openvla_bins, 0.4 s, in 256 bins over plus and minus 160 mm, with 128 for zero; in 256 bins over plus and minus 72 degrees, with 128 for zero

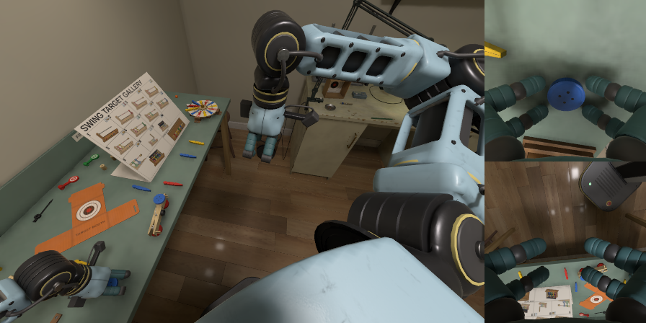R 48 -24 414, 0 64 77, -31 73 -61, 35, tips 19 -26 110, 19 26 110, -19 26 110, -19 -26 110. L -383 364 509, 0 65 76, 100 -5 4, 38, tips 19 27 111, 19 -27 111, -19 -27 111, -19 27 111. Base. Head -32 50. Camera 620, 0 -64 -77

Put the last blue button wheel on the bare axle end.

128 128 128 128 128 128 81 128 128 128 128 128 128 128 128 128 128 128 128 129 130 129 128 128 128 84 128 126 127 128 130 127 128 129 128 128 127 127 128 128 128 128 128
